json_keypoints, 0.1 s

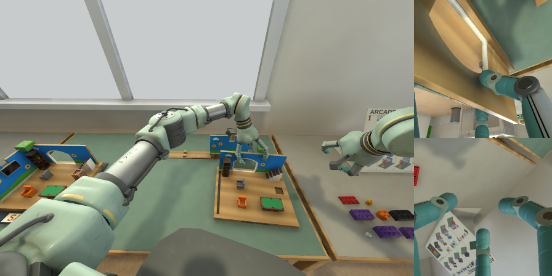R 580 -281 229, 59 -4 -80, 78 28 56, 49, tips 0 -41 146, 25 15 147, -24 14 147. L 605 -23 116, -11 -39 -91, 98 14 -17, 54, tips 0 4 145, 43 -27 148, -42 -26 148. Base. Camera 109 25 589, 74 24 -63, 31 -95 0
{"right": {"points": [509.1, -275.6, 325.2, 553.4, -290.6, 209.4, 607.3, -271.1, 248.2], "thumb": [0.0, -41.1, 146.4], "index": [24.8, 14.5, 146.8], "middle": [-24.4, 14.1, 146.5]}, "left": {"points": [618.1, 23.7, 225.7, 641.4, -18.0, 109.6, 569.4, -28.3, 122.3], "thumb": [0.0, 4.1, 144.9], "index": [42.9, -26.7, 147.5], "middle": [-42.4, -26.4, 147.6]}, "base": [0.0, 0.0, 0.000]}

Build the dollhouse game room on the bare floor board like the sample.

{"right": {"points": [509.1, -275.4, 325.2, 553.5, -290.5, 209.5, 607.2, -271.0, 248.1], "thumb": [0.0, -40.9, 146.4], "index": [24.4, 14.4, 146.9], "middle": [-24.5, 14.1, 146.5]}, "left": {"points": [619.2, 24.8, 225.1, 642.4, -16.9, 109.1, 570.6, -27.2, 121.7], "thumb": [0.0, 4.0, 145.2], "index": [43.0, -27.1, 147.2], "middle": [-42.4, -26.9, 148.0]}, "base": [0.1, 0.1, 0.000]}
